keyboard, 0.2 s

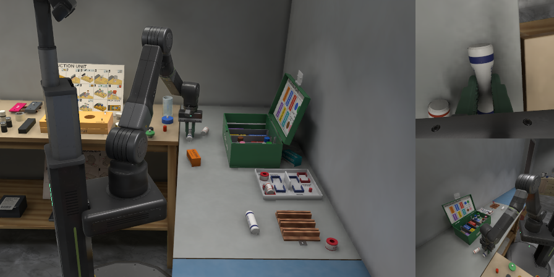R -49 826 1834, 0 100 0, -100 0 3, 16. Base. Camera 1642, 2 42 91, 100 -4 0

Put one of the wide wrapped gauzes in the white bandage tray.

> r30 x1
